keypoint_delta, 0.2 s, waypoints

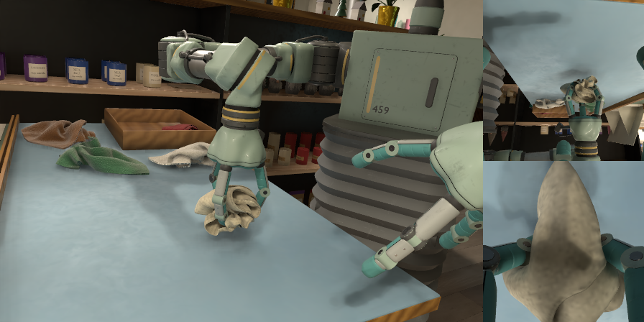R 10 264 583, 0 100 0, 59 0 -80, 35, tips 0 -28 147, 22 12 147, -21 12 146. L 198 168 394, -34 77 54, -53 32 -79, 142, tips 0 82 147, 71 -41 147, -71 -41 147. Base. Camera 320, 3 28 96, 99 -10 0

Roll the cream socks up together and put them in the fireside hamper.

R501465510503499498498499505t500501500i499500500m501499500 L500500500
